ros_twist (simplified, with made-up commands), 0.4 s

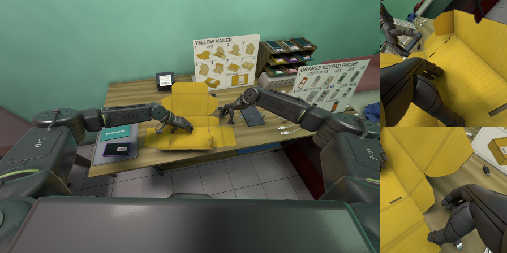R 537 -185 41, -43 18 -88, 83 46 -31, 55, tips 12 6 105, 17 73 105, 3 73 105, -10 73 102, -23 75 91. L 468 50 13, 1 -3 -100, -8 100 -3, 81, tips 13 11 102, 18 -89 104, 4 -90 105, -10 -90 102, -23 -87 86. Base. Head 1 57. Camera 122 1 608, 54 1 -84, 1 -100 0

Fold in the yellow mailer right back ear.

right_twist: {linear: {x: -0.094, y: 0.064, z: 0.070}, angular: {x: -0.01, y: -0.03, z: -0.01}}
right_gripper: {position: 0.055}
right_thumb: {thumb_x: 0.000, thumb_y: 0.000, thumb_z: 0.000}
right_index: {index_x: 0.000, index_y: 0.000, index_z: 0.000}
right_middle: {middle_x: 0.000, middle_y: 0.000, middle_z: 0.000}
right_ring: {ring_x: 0.000, ring_y: 0.000, ring_z: 0.000}
right_little: {little_x: 0.000, little_y: 0.000, little_z: 0.000}
left_twist: {linear: {x: 0.000, y: 0.001, z: 0.000}, angular: {x: 0.00, y: 0.00, z: 0.00}}
left_gripper: {position: 0.073}
left_thumb: {thumb_x: 0.000, thumb_y: 0.000, thumb_z: 0.000}
left_index: {index_x: 0.000, index_y: 0.000, index_z: 0.000}
left_middle: {middle_x: 0.000, middle_y: 0.000, middle_z: 0.000}
left_ring: {ring_x: 0.000, ring_y: 0.000, ring_z: 0.000}
left_little: {little_x: 0.000, little_y: 0.000, little_z: 0.000}
cmd_vel: {linear: {x: 0.000, y: 0.000}, angular: {z: 0.000}}
head: {pan: 0.00, tilt: 0.00}
